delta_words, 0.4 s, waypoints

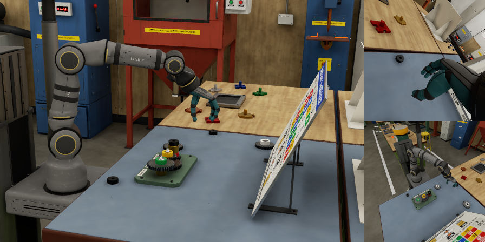R 77 470 1592, -1 100 0, 96 1 28, 44, tips 13 11 104, 20 68 105, 5 67 105. Base. Camera 558, 0 29 96, 100 -1 0

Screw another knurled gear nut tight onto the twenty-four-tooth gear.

R right 39 down 28 away 76 ccw 8 open 1t500500500i500500500m500501500 B500500500
